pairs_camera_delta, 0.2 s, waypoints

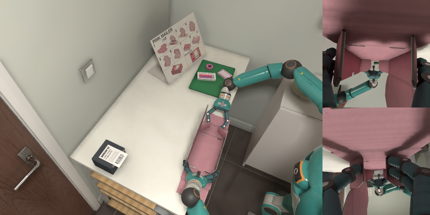R 293 95 1263, -32 95 0, 92 32 -25, 49, tips 0 -36 145, 12 29 146, -12 31 146. L 188 289 1110, 32 -24 92, -92 -30 24, 126, tips 0 80 143, 12 -77 145, -12 -80 143. Base. Camera 1880, 0 -62 -78

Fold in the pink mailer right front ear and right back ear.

R: position x=-1 y=+2 z=-2 grip=-7 thumb thumb_x=+0 thumb_y=+3 thumb_z=-1 index index_x=+0 index_y=-4 index_z=+0 middle middle_x=+0 middle_y=-5 middle_z=+0 | L: position x=+1 y=+2 z=+2 rotation rx=-0.2 ry=+0.2 rz=+0.2 grip=-1 thumb thumb_x=+0 thumb_y=-11 thumb_z=+5 index index_x=+0 index_y=+14 index_z=+5 middle middle_x=+0 middle_y=+6 middle_z=+3
